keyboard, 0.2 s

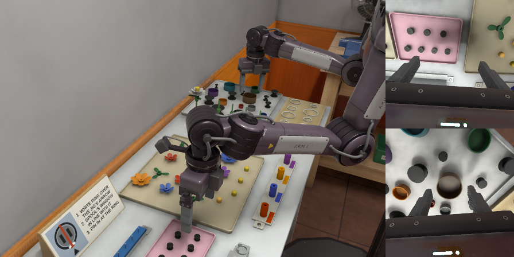R 254 604 1344, 0 100 0, 97 0 22, 65. L 39 571 621, 0 100 0, 43 0 90, 110. Base. Camera 662, 2 51 86, 100 -5 0

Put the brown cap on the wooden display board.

R> f11
